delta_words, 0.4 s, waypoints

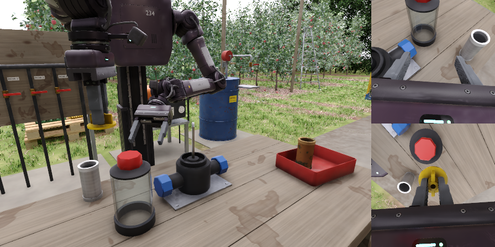R -168 101 411, 0 100 0, 3 0 -100, 17. L -121 220 604, -18 57 -81, -98 0 22, 80. Base. Camera 362, 0 28 96, 100 2 0

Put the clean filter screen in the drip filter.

R left 1 close 17 L left 122 down 6 near 22 cw 13 B500500500
